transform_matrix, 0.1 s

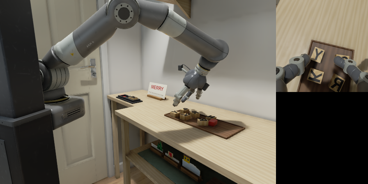R 411 -464 89, 22 50 -83, 94 -35 4, 50, tips 0 -37 176, 30 125 157, 0 36 178, -30 125 157. Base. Camera -418 -599 306, 90 40 -20, 40 -92 -2
matrix: 0.276 0.935 0.223 0.411 0.789 -0.352 0.503 -0.464 0.549 0.037 -0.835 0.089; gripper: 0.050; thumb: 0.000 -0.037 0.176; index: 0.030 0.125 0.157; middle: 0.000 0.036 0.178; ring: -0.030 0.125 0.157
base: 0.000 0.000 0.000

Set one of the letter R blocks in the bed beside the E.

matrix: 0.441 0.810 0.386 0.390 0.652 -0.585 0.483 -0.498 0.617 0.039 -0.786 0.088
